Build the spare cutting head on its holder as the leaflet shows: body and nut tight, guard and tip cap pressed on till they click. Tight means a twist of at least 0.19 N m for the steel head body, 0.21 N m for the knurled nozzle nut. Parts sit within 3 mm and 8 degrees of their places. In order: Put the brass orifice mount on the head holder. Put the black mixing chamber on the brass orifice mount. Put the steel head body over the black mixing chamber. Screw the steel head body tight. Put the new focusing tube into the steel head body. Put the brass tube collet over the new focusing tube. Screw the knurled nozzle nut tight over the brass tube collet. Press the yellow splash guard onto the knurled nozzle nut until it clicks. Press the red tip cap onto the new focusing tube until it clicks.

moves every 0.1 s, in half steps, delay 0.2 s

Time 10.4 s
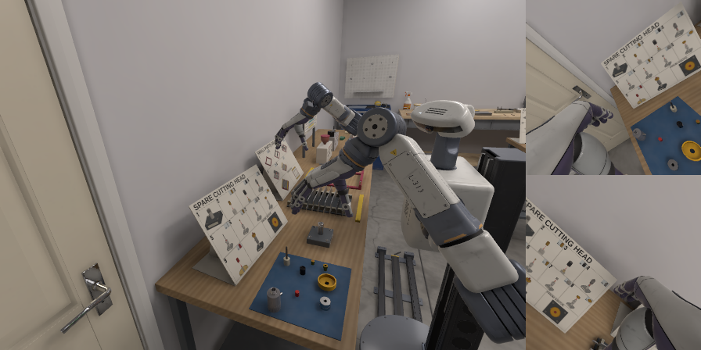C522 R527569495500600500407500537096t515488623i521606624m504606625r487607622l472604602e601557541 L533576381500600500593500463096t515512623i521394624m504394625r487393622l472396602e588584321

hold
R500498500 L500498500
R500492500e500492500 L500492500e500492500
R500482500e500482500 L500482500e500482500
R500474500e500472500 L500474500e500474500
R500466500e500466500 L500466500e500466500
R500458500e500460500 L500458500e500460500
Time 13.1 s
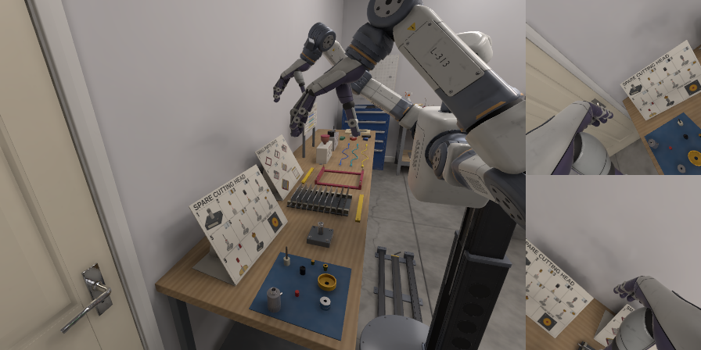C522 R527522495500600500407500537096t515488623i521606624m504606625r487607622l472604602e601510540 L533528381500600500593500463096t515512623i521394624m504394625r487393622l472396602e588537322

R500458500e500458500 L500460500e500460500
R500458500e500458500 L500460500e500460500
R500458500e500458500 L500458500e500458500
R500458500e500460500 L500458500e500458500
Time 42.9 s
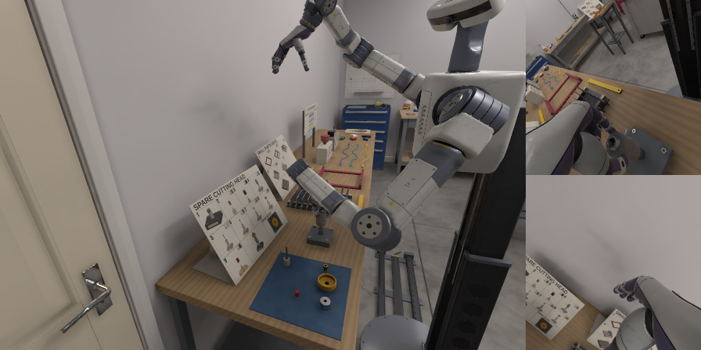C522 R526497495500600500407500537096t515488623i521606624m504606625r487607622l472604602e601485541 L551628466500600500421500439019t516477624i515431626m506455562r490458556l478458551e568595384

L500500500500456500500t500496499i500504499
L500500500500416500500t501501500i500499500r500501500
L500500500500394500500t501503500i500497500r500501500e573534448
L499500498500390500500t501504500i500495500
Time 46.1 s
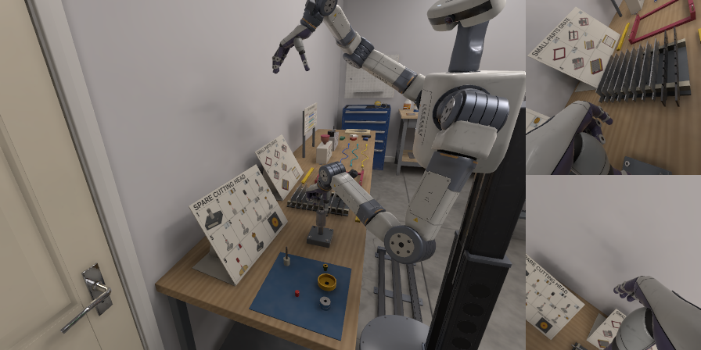C522 R527497495500600500407500537096t515488623i521606624m504606625r487607622l472604602e601485541 L555632480500600500528500404051t514497625i515405625m506457574r490459566l478461560e592609388

L470502456t501505499
L457500471t499505499
L448500490
L448500510t497503499
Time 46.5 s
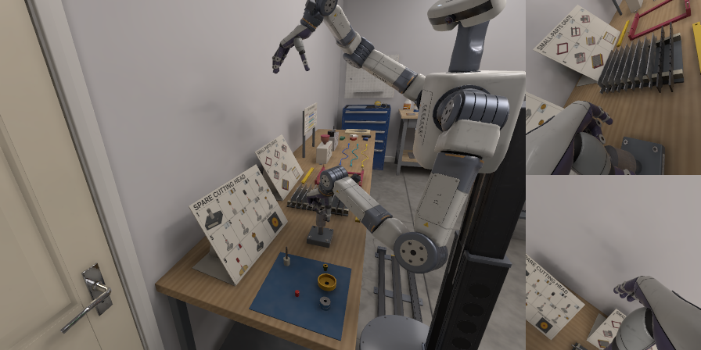C522 R527497495500600500407500537096t515488623i521606624m504606625r487607622l472604602e601485541 L552633471500600500529500404053t519499625i515405625m506457574r490459566l478461560e594608378

L456500530t496502499
L471500543t495500500
L491502550t495498500
L510502552t497496500e501508548
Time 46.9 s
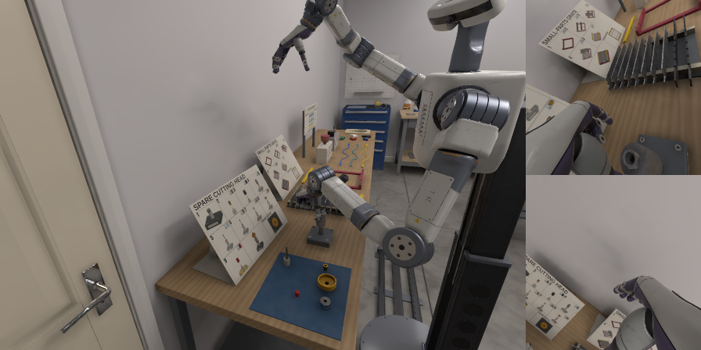C522 R527497495500600500407500537096t515488623i521606624m504606625r487607622l472604602e601485541 L542633474500600500529500404059t517505624i515405625m506457574r490459566l478461560e588606381

L530500544t499495501
L547500532t502496501
L554500509t505497501
L556500488
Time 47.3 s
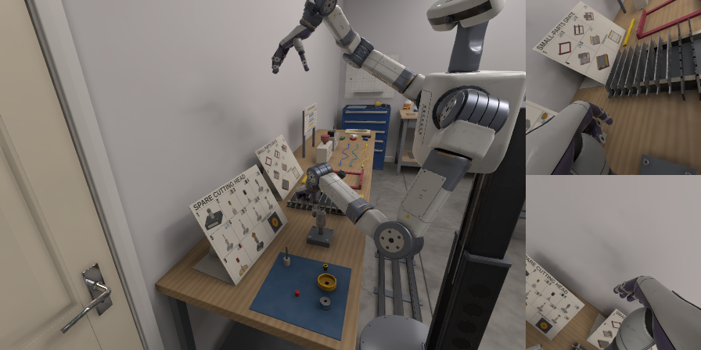C522 R526497495500600500407500537096t515488623i521606624m504606625r487607622l472604602e601485541 L544633483500600500528500404055t510501624i515405625m506457574r490459566l478461560e587607390

L547502468t506501500
L533502455t505503500
L508502448
L488502448t503504500
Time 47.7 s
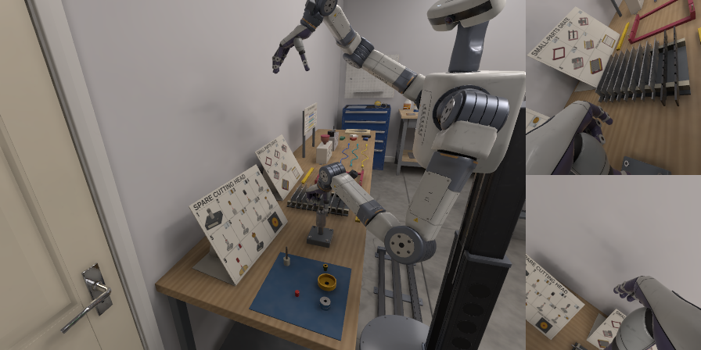C522 R527497495500600500407500537096t515488623i521606624m504606625r487607622l472604602e601485541 L555633480500600500528500404051t514497625i515405625m506457574r490459566l478461560e592609387

L470502456t501505500
L457502471t499505500
L448500490
L448500510t496503499
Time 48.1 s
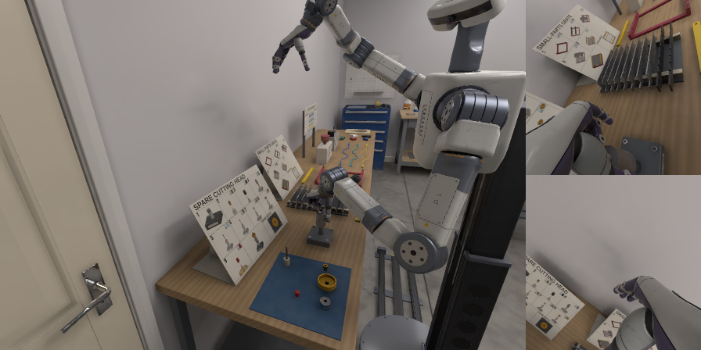C522 R527497495500600500407500537096t515488623i521606624m504606625r487607622l472604602e601485541 L552633470500600500529500404054t519500625i515405625m506457574r490459566l478461560e594608378

L456500530
L471502543t495499499
L490500552t495497500
L510500552t497495500
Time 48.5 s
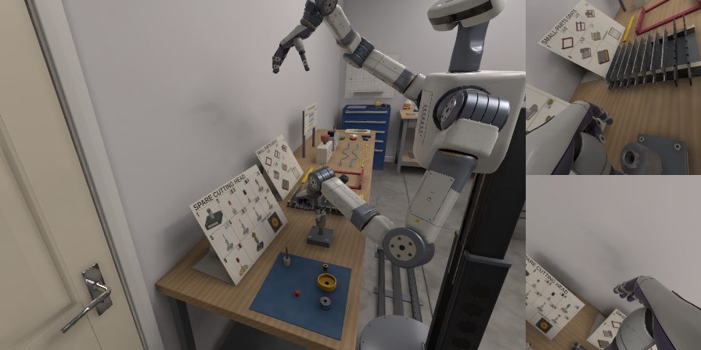C522 R527497495500600500407500537096t515488623i521606624m504606625r487607622l472604602e601485541 L542633474500600500529500404060t517505624i515405625m506457574r490459566l478461560e588606381

L530500544t499495501
L546500530
L556502508t504497501
L555502491t505499501e538514488
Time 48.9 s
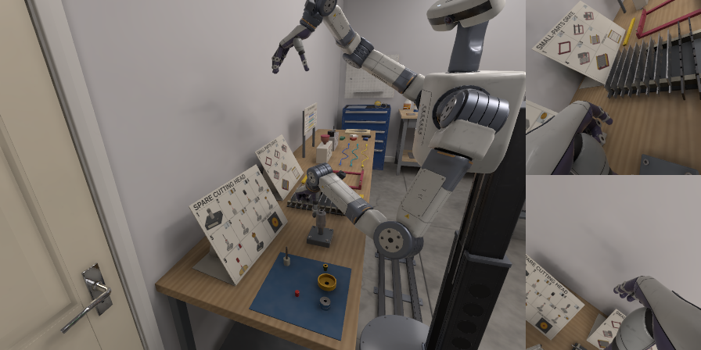C522 R526497495500600500407500537096t515488623i521606624m504606625r487607622l472604602e601485541 L544633483500600500528500404055t510501624i515405625m506457574r490459566l478461560e586607390

L535502489t506501500
L513498494
Lt504503500
Lt502504500
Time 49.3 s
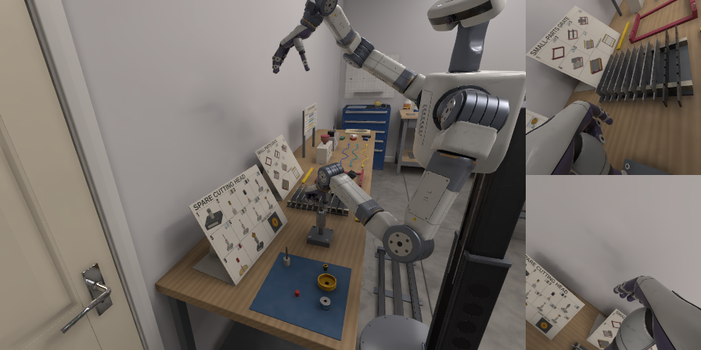C522 R527497495500600500407500537096t515488623i521606624m504606625r487607622l472604602e601485541 L553634483500600500528500404051t514497625i515405625m506457574r490459566l478461560e592609389

hold
L509500485t501504499
L517500464t500504499
L511500449
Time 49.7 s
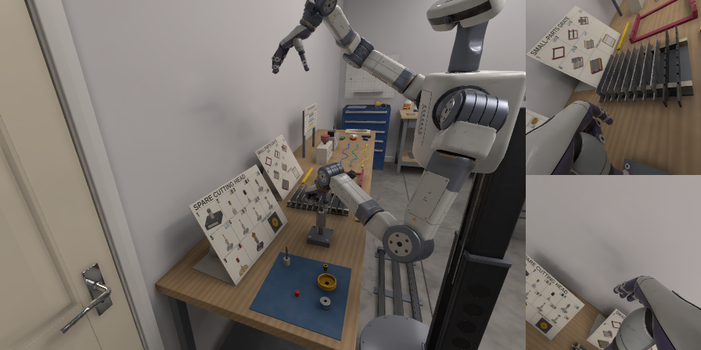C522 R526497495500600500407500537096t515488623i521606624m504606625r487607622l472604602e601485541 L553634483500600500528500404053t516499625i515405625m506457574r490459566l478461560e592609389

L496500447
L476500456t499504499
L459502466
L450502485
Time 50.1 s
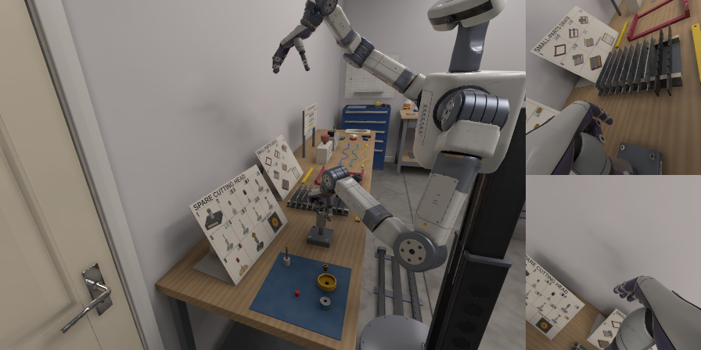C522 R527497495500600500407500537096t515488623i521606624m504606625r487607622l472604602e601485541 L554634473500600500528500404054t518500624i515405625m506457574r490459566l478461560e594608380

L448502505t497503500
L454500525t496501500
L465500539
L485500550t496497500
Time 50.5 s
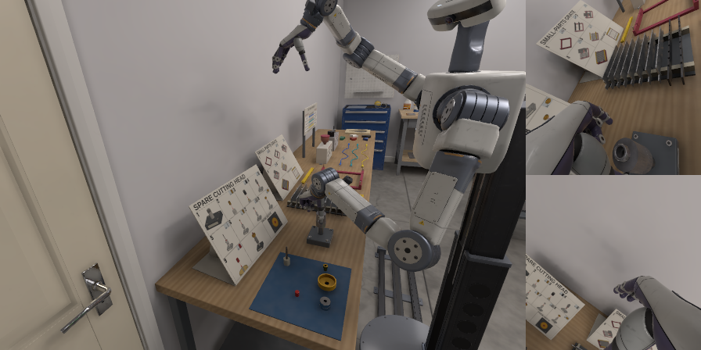C522 R527497495500600500407500537096t515488623i521606624m504606625r487607622l472604602e601485541 L544634471500600500529500404059t517505624i515405625m506457574r490459566l478461560e590606378

L504500553t497496501
L511500539t498495501
L509500520t501495501
Lt502495501
